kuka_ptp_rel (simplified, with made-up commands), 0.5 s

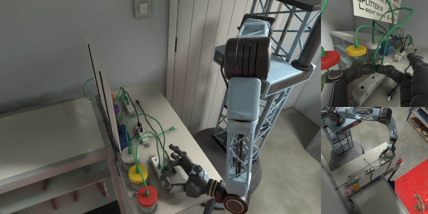R joints -37 73 13 93 93 -97 76, 665 255 919, 58 -81 -11, -81 -58 0, 5, tips 0 -17 158, 30 94 176, 0 11 161, -30 99 175. Torso joints 625. Camera 910 665 1678, -36 -65 -67, -88 47 1

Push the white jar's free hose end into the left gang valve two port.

PTP_REL {A1 1.14, A2 -0.84, A3 1.13, A4 0.95, A5 -0.10, A6 2.26, A7 0.36}
GRIP(0.0)
